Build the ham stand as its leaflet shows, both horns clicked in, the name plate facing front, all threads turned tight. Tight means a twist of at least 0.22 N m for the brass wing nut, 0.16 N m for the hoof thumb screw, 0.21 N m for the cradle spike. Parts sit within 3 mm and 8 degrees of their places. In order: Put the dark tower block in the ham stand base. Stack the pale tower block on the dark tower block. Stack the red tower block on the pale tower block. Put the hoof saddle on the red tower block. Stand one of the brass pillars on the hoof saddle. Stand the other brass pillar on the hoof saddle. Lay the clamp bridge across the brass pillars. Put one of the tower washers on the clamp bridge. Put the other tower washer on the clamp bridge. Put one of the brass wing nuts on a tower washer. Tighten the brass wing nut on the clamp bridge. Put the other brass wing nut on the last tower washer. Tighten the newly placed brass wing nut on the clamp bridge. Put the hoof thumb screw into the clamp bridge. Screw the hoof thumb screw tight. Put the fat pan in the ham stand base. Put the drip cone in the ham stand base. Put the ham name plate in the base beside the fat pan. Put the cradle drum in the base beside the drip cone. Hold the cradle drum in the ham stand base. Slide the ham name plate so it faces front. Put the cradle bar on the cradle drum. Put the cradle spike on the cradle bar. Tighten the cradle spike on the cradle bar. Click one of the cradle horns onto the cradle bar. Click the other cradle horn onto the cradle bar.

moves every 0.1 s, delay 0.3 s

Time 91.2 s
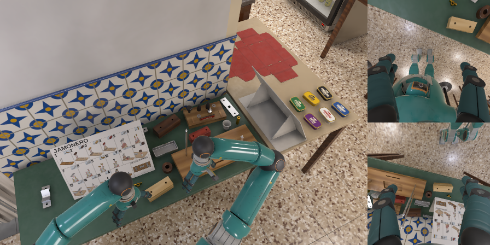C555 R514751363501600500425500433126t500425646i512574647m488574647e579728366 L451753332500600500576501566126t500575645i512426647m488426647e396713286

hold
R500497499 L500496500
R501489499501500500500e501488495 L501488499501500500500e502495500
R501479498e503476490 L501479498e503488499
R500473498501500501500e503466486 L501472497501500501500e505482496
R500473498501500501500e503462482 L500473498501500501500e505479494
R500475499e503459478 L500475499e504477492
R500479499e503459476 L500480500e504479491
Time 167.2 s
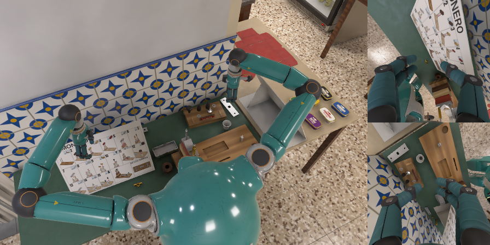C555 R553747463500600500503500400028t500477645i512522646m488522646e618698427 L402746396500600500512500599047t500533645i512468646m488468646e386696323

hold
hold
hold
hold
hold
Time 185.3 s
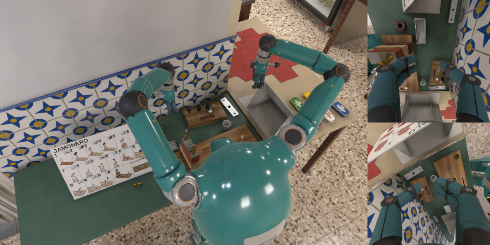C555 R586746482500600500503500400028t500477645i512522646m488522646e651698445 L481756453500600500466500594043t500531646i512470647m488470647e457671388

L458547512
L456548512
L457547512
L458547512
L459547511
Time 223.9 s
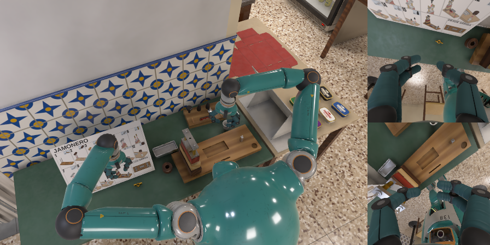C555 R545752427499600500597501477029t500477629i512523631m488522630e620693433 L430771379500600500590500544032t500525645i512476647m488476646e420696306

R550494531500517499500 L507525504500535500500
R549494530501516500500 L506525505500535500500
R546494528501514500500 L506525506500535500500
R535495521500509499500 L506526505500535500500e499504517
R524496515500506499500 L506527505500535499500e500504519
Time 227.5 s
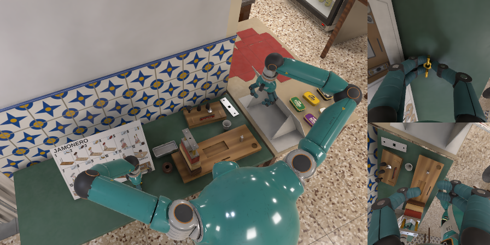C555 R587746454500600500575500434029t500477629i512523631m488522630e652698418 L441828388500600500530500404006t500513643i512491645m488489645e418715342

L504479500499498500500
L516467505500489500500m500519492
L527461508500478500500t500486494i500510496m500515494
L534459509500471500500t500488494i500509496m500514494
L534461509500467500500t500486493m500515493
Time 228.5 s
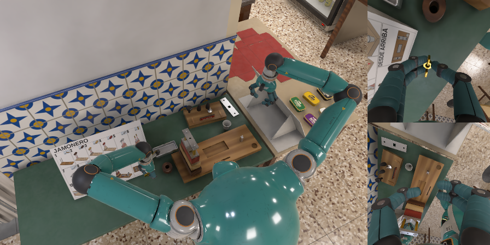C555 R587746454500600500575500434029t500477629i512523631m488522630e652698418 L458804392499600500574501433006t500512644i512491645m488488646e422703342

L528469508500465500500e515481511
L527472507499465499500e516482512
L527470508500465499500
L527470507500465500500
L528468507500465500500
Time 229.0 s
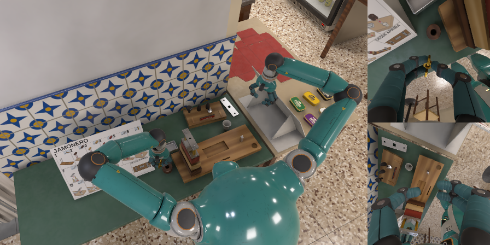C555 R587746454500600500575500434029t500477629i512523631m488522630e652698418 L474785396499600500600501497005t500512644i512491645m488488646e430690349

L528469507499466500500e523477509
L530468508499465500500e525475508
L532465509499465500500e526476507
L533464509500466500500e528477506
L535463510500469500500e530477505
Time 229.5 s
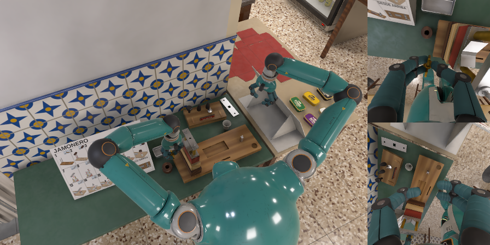C555 R587746454500600500575500434029t500477629i512523631m488522630e652698418 L488770400499600499585502553005t500512644i512491645m488488646e439681353

L534467509500473499500e532480506
L527482507500483499500
L518497505500492500500t500485493i500509495m500515493
L508502502t500487494i500508496m500514494
L502501501
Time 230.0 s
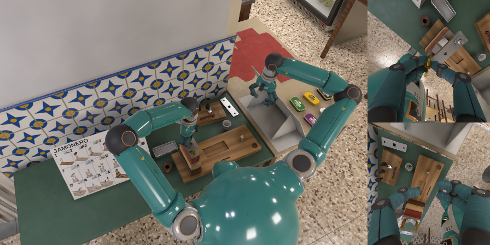C555 R587746454500600500575500434029t500477629i512523631m488522630e652698418 L505751405500600498541502591005t500512644i512491645m488488646e455669356

hold
hold
L500500500
hold
hold
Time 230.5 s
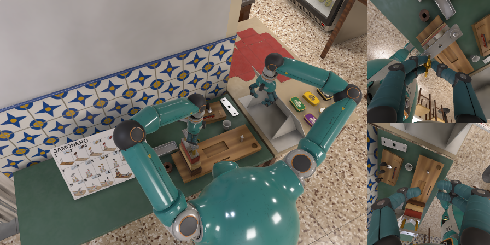C555 R587746454500600500575500434029t500477629i512523631m488522630e652698418 L510751406500600498534502594006t500513644i512491645m488488646e459668359

L500508499499499500500
L500516499499498500500
L500516499
L500509500
L500506500
L500506500
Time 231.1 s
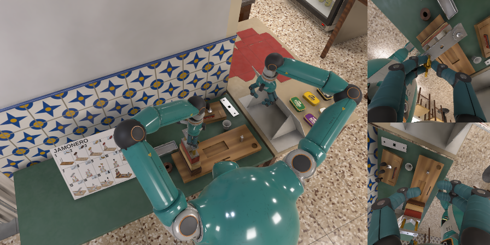C555 R587746454500600500575500434029t500477629i512523631m488522630e652698418 L510755406500600497533503594006t500513644i512491645m488488646e459669360

L500506500
L500505500
hold
hold
Lt500485494i500510496m500516493
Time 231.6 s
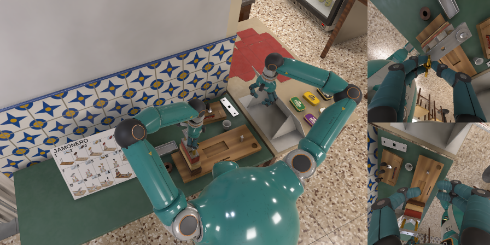C555 R587746454500600500575500434029t500477629i512523631m488522630e652698418 L510758406500600497533503594006t500513644i512491645m488488646e459670362

Lt500487494i500509496m500515493
L500500500500503500500t500485494i500510496m500516493
L501501500501519500500t500483492i500511495m500517492
L501501499501537500500t500487494i500509496m500514493
L501501499500546500500t500486493m500515493e492510505
L501501499500547500500t500484492i500511495m500516492
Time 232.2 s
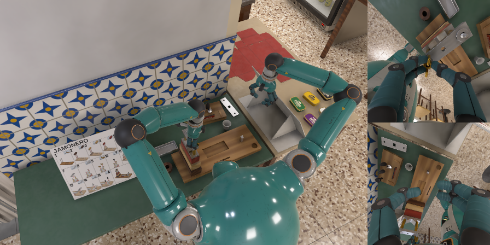C555 R587746454500600500575500434029t500477629i512523631m488522630e652698418 L510759406499600498543502590006t500513644i512491645m488489646e458671362

L501501498500547500500t500481490i500513494m500518491
L501501498500544500500t500484493i500511496m500515494
L500500498500527500500t500495498i500504499m500505498
L500499499500510500500t500501500i500499500m500499500
L500498499500502500500t500502500i500498500m500498500
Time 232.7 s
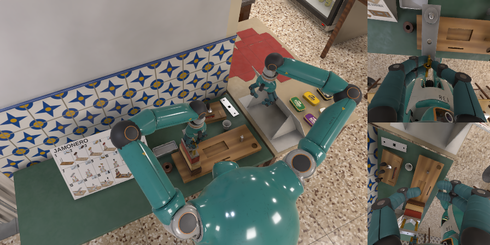C555 R587746454500600500575500434029t500477629i512523631m488522630e652698418 L511759405498600499594502535006t500513644i512491645m488489645e454676364

L500497499500500499500t500503500i500496500m500497500
L499495499t500504500i500496500m500496500
L499495499501499498500t500513500i500484500m500487500
L496497499t500513500i500483500m500486500
L493499497i500487501m500489501
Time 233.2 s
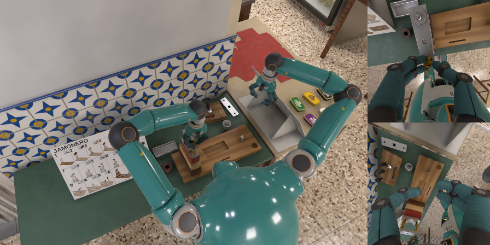C555 R587746454500600500575500434029t500477629i512523631m488522630e652698418 L511758405499600499598501519012t500516645i512487646m488486646e452678365

L492500491499497500500m500494501e495496491
L492500484499494500500
L490500483500493500500
L487501487500493500500t500500501m500499500
L484500494500493500500
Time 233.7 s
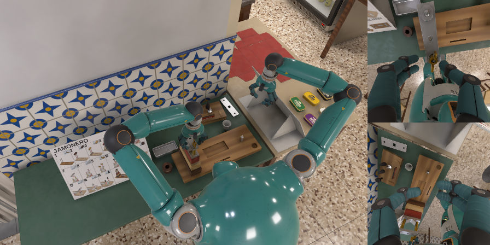C555 R587746454500600500575500434029t500477629i512523631m488522630e652698418 L508757402500600500598500522040t500530645i512472647m488472647e449678361

L483500499500493501500t500498500
L484501505500493501500
L488501511500492500500t500496499
L494500515500492500500t500496499
L500500517500492500500t500497500
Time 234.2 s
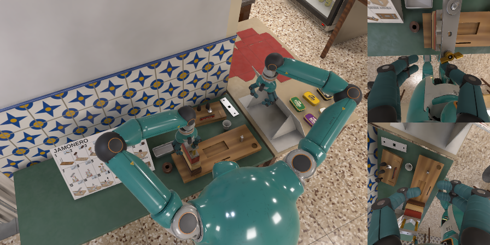C555 R587746454500600500575500434029t500477629i512523631m488522630e652698418 L501757398500600500594500534044t500533646i512471647m488471647e444677354

L508500516500493500500t500499500
L514500512500493500500e516495512
L518500506500492500500t500503501
L519500499500492500500t500504501
L518501492500493500500t500505501
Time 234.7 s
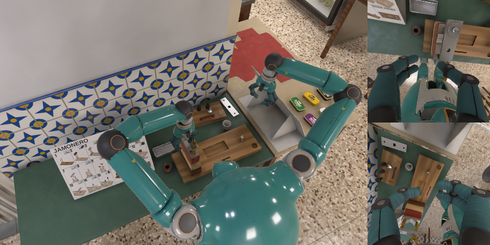C555 R587746454500600500575500434029t500477629i512523631m488522630e652698418 L500757405500600500588500547038t500526645i512471647m488471647e445678357

L515500487500493500500t500505501
L509500482500493500500
L503500480500493500500t500503500
L496500481500493500500
L490500484500493500500
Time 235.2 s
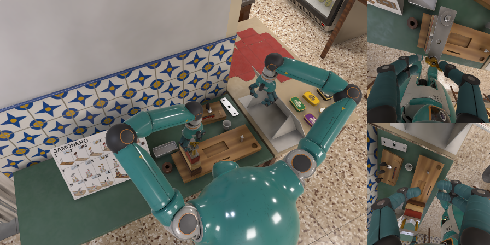C555 R587747454500600500575500434029t500477629i512523631m488522630e652698418 L509757403500600500581500559042t500531646i512471647m488471647e451674360

L486501490499493500500t500497499
L484501495499494500500t500495499
L489500498500496500500t500494499
L495500500t500493499
hold
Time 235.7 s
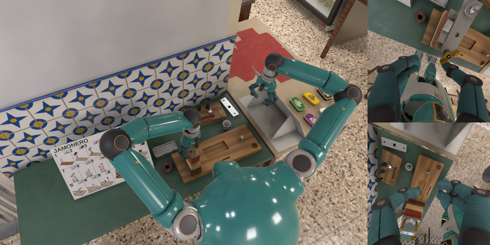C555 R587746454500600500575500434029t500477629i512523631m488522630e652698418 L504757395500600500571500570046t500535646i512471647m488471647e447673353

Lt500496500
L499500501t500497500
L494500505500497500500
L490500509499494500500e499500499
L492500513499492500500t500499500
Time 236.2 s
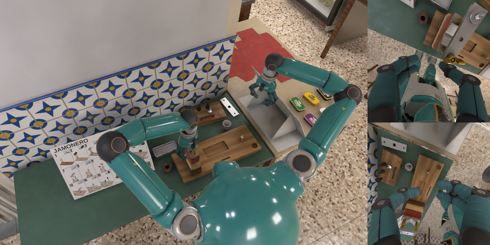C555 R587746454500600500575500434029t500477629i512523631m488522630e652698418 L503757395500600500571500571041t500529645i512471647m488471647e446673352

L498500517500492500500
L504501517500493500500t500502500
L511501514500493500500t500504501
L516501509501492500500
L519500504501492500500t500506501
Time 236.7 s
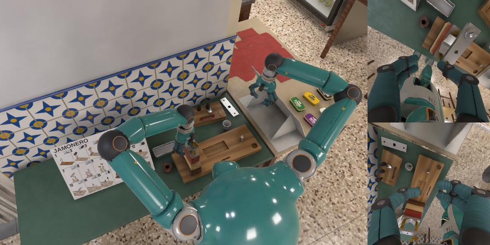C555 R587746454500600500575500434029t500477629i512523631m488522630e652698418 L501757400500600499562500578037t500526645i512471647m488471647e447673354

L519500496500493500500t500506501
L518500490500493500500
L513500485500493500500t500504500
L507500482500493500500t500501500e505491493
L500500482500493500500e501491489
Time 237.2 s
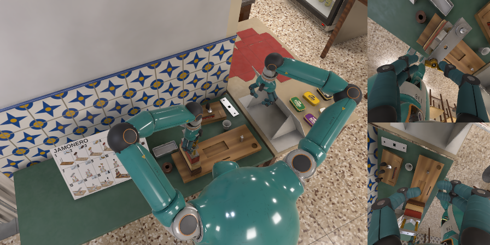C555 R587746454500600500575500434029t500477629i512523631m488522630e652698418 L509757402500600500551500586042t500531646i512471647m488471647e454672359

L494500483499493500500t500497500
L489499487500493500500t500496499
L484501492499493500500t500494499
L483501500499493500500t500493499
L484501507500493500500t500494499
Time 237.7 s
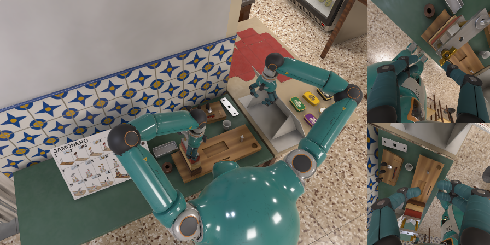C555 R587746454500600500575500434029t500477629i512523631m488522630e652698418 L509757394500600500537500593047t500535646i512471647m488471647e454667354

L488501513500492500500t500496499
L494501517500492500500
L502500518500493500500t500501500
L508500517500493500500t500503501
L514500513500492500500t500505501
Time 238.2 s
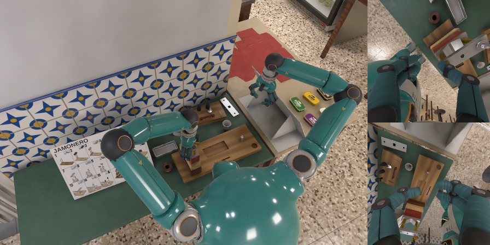C555 R587746454500600500575500434029t500477629i512523631m488522630e652698418 L503758396500600500526500597038t500526644i512471647m488471647e451668351

L519500508500492500500t500506502
L520500500500493500500t500506501
L520500494500493500500t500505501e518491503
L515500488500493500500
L510500484500493500500
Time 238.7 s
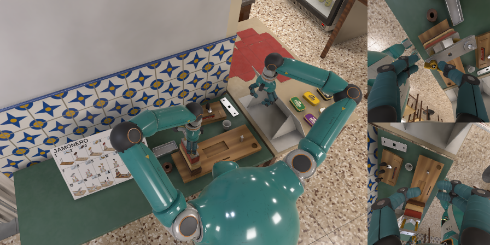C555 R587746454500600500575500434029t500477629i512523631m488522630e652698418 L509758403500600500512500599040t500529645i512471647m488471647e457668358

L503499482500493500500
L497500482500494500500t500497500
L491501486500493500500t500495499
L486501491500493500500t500494499
L482501498499493500500t500493499
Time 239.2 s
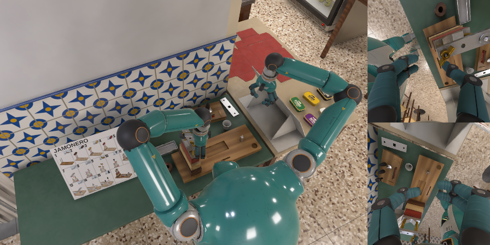C555 R587746454500600500575500434029t500477629i512523631m488522630e652698418 L514758395500600500498500600047t500535646i512471647m488471647e462663355

L482500504499492500500
L486501511500492500500
L491501515500493500500
L496501512500495500500t500503501
hold
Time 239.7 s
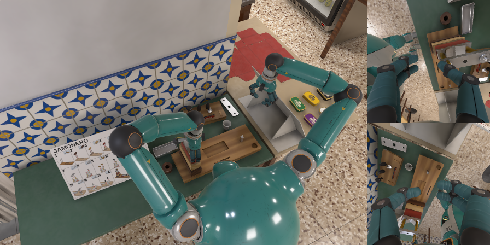C555 R587746454500600500575500434029t500477629i512523631m488522630e652698418 L508758393500600500486500599038t500527645i512471647m488471647e458663351

Lt500505501
hold
L500500502t500505500
L503500508500497500500t500505500
L507500514499494500500t500505500
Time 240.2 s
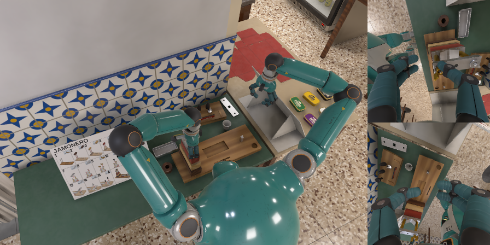C555 R587746454500600500575500434029t500477629i512523631m488522630e652698418 L506758397500600500480500598039t500528645i512471647m488471647e457664352

L512500514500493500500
L517500511500493500500
L519500504500493500500t500502501
L519500498500493500500e520494504
L513500497
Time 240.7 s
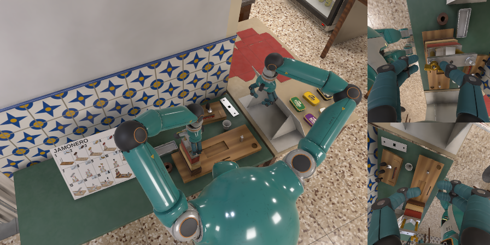C555 R587746454500600500575500434029t500477629i512523631m488522630e652698418 L510758402500600500472500596043t500531645i512471647m488471647e461665356

L505500499t500498500
L497500503t500496500
L491500508t500499500i500504500m500504500
L486502508t500494498i500505499m500505499
L484505506t500485496i500512497m500512497
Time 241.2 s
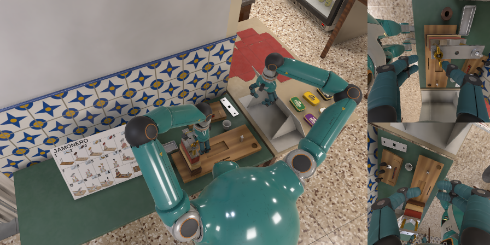C555 R587746454500600500575500434029t500477629i512523631m488522630e652698418 L516758402500600500464500593046t500534646i512471647m488471647e468663358

L489506503t500497500i500502500m500502500
L495505501t500498500i500501500m500502500
L499503500t500493498i500506499m500506499
Lt500494501i500505501m500505501
Lt500490501i500510501m500510501
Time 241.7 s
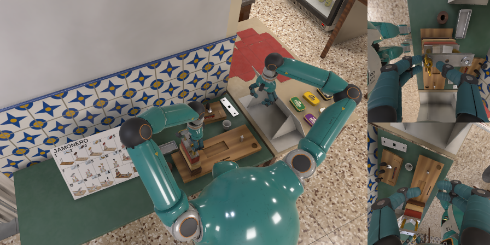C555 R587746454500600500575500434029t500477629i512523631m488522630e652698418 L510760405500600500465500594028t500524644i512479645m488478646e464665359

Lt500492502i500507501m500508501
Lt500494498i500505498m500506498
Lt500486493i500512495m500511495
Lt500480489i500517492m500515493
L500500500500502500500t500479489i500518492m500515493
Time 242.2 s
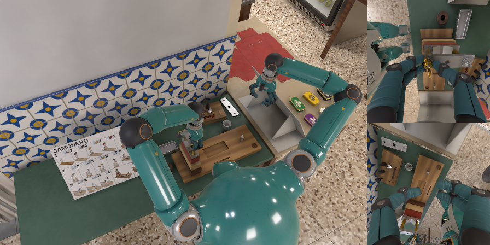C555 R587746454500600500575500434029t500477629i512523631m488522630e652698418 L510760405500600500465500594011t500515646i512486647m488487647e464665359

L500499500500520500500t500479489i500519492m500515493
L500499500500542500500
L500499500501553500500
L501499500501556500500e486513505
L501499500500556500500
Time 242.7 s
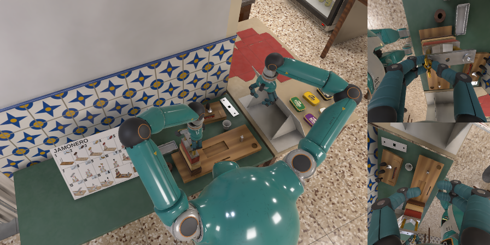C555 R587746454500600500575500434029t500477629i512523631m488522630e652698418 L510760405500600499484501599007t500513644i512488646m488490645e463666359

L500499500500557500500
L499499500501556500500
L499499499501556500500e488514504
L499499499501556500500
L499499500501557500500
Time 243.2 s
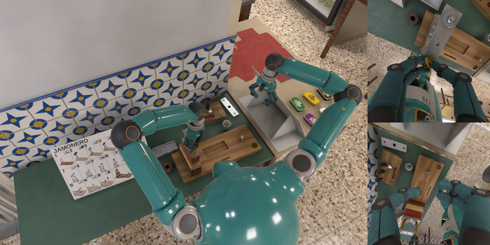C555 R587746454500600500575500434029t500477629i512523631m488522630e652698418 L511760405500600499577500564006t500513644i512488646m488491645e455675363

L499500500500556500500t500479489m500511495e491514504
L499500500500556500500
L499500500500555500500i500519491m500509496
L498500499500555500500e492513503
L498500499500554500500
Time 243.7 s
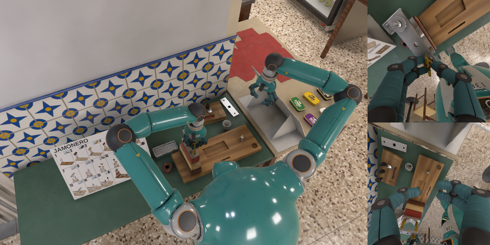C555 R587746454500600500575500434029t500477629i512523631m488522630e652698418 L510760404500600500594500466005t500513644i512488646m488493644e449683366

L498500499500553500500
L497500500500548500500i500521490m500507497e494511503
L497500500500543500500
L498500500500528500500
Li500523489m500506498
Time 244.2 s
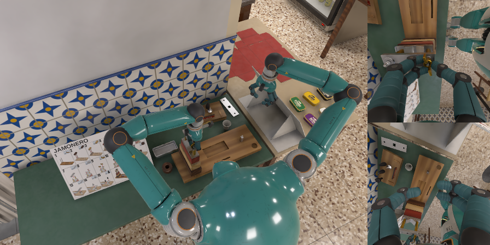C555 R587746454500600500575500434029t500477629i512523631m488522630e652698418 L510760404500600500516500401005t500512644i512486646m488495643e444691368

hold
hold
Lt500489495i500514495m500503499
L500499500t500499500i500501500m500501500
L500498500t500501500i500499500m500499500
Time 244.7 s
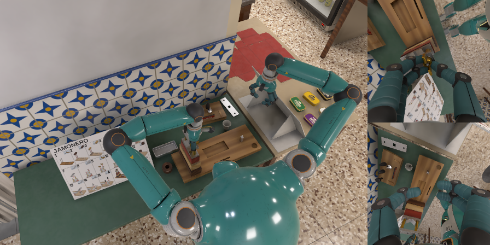C555 R587746454500600500575500434029t500477629i512523631m488522630e652698418 L510760404500600500492501400005t500512644i512486646m488495644e443693369

L500498500t500502500i500498500m500497500
Lt500503499i500497499m500496499
Lt500508500i500493499m500488500
Lt500509501m500484502
Lt500506501i500495500
L500498500t500503501m500493502
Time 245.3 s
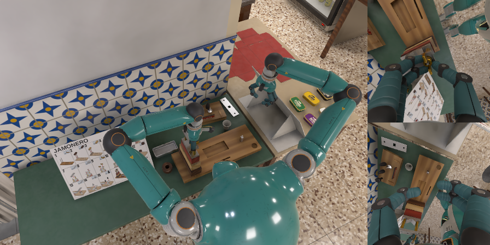C555 R587746454500600500575500434029t500477629i512523631m488522630e652698418 L509760404500600500492500400010t500515644i512483647m488492644e444693369

L500488500
L499477500500499500500t500501501
L494473503500493500500
L488477506499484500500t500502500i500499500m500498500e499487489
L485486508499475500500e498489489
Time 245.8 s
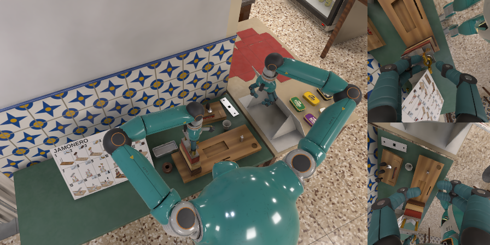C555 R587746454500600500575500434029t500477629i512523631m488522630e652698418 L509756405500600500492500400029t500523645i512477646m488477646e444691367

L484494508500468500500e498492491
L485501508500464500500e497495493
L486501507500464500500
L487501507500464500500
L488502506500464500500
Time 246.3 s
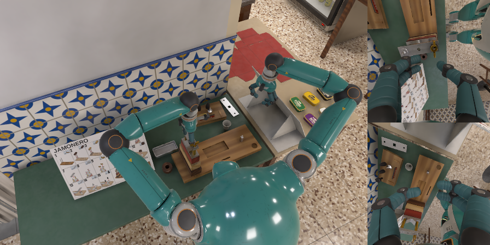C555 R587746454500600500575500434029t500477629i512523631m488522630e652698418 L504748407500600500527500404032t500525645i512476646m488476646e443687363

L489503506500464501500e500494495
L489502506500465501500e501493495
L489502506500464500500e501495496
L489503506500464500500e500496496
L489503506500464500500e501495496
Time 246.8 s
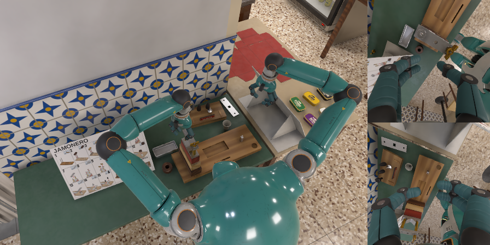C555 R587746454500600500575500434029t500477629i512523631m488522630e652698418 L497749411500600500581500441032t500525645i512476646m488475646e442685360

L490504505500464500500e501496497
L490502506500464500500e501496497
L489503506500465500500e501497498
L489503506500465500500e502494497
L490503505500464500500e502495498
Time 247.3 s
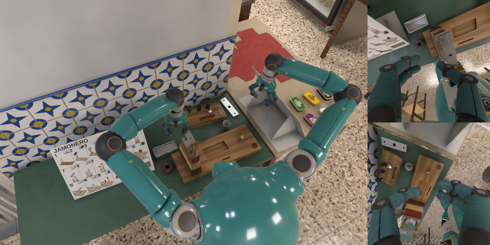C555 R587746454500600500575500434029t500477629i512523631m488522630e652698418 L491751414500600500600500505032t500525645i512476646m488475646e442682358

L490503505500464500500e501497498
L489501506500465500500e502496498
L488502506500464501500e504495499
L488505506500464501500e503497500
L488503507500464500500e503496499
